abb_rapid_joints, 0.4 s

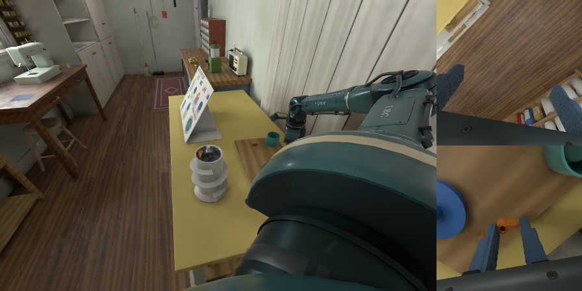R joints 48 101 -81 72 -72 61 -50, 237 -701 864, 0 -1 -100, 29 -96 1, 27. L joints 157 8 -130 64 -24 105 -140, 409 81 1344, 0 0 -100, 0 100 0, 110. Torso joints 404. Base. Head -50 38. Camera 85 -66 1345, 51 -60 -62, -76 -64 0
T_ROB_R: MoveAbsJ [48.1,100.9,-81.3,72.1,-71.6,61.5,-49.6], vmax, fine, tool0;
T_ROB_R: g_MoveTo 27.1;
T_ROB_L: MoveAbsJ [156.5,8.3,-129.8,64.2,-23.8,104.9,-139.9], vmax, fine, tool0;
T_ROB_L: g_MoveTo 110.0;
Set_torso [404.1];
Set_base [0.0,0.0,0.0];
Set_head [-49.9,38.0];

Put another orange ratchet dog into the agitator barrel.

T_ROB_R: MoveAbsJ [48.2,105.3,-74.1,87.2,-77.9,65.5,-39.1], vmax, fine, tool0;
T_ROB_R: g_MoveTo 22.7;
Set_base [-0.1,-0.1,0.0];
Set_head [-49.8,38.0];
